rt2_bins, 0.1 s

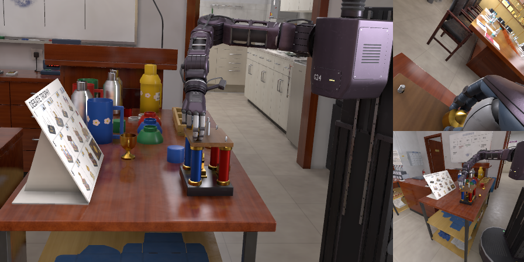R 489 -63 929, 1 -1 -100, 42 91 -1, 18, tips 12 24 104, 20 54 105, 5 55 105, -8 33 51, -17 33 45. Base. Camera 1051 1065 1245, -43 -87 -23, -90 43 5

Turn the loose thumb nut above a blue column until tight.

0 128 128 128 128 129 99 245 128 128 128 128 128 128 128 128 128 128 128 127 128 128 128 128 128 128
